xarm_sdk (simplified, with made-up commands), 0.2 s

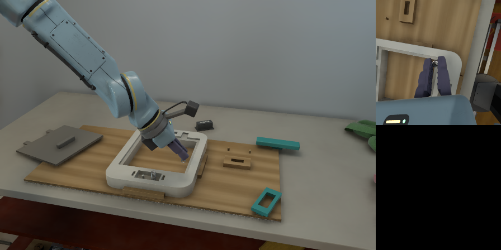R 431 -332 101, 21 -58 -78, -94 -33 0, 10. Base. Camera -192 -471 507, 87 18 -46, 20 -98 1
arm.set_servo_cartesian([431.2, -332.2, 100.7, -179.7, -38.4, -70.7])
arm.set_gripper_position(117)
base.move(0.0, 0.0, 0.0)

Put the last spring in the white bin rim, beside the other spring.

arm.set_servo_cartesian([417.8, -281.8, 99.6, -180.3, -38.5, -73.3])
arm.set_gripper_position(0)
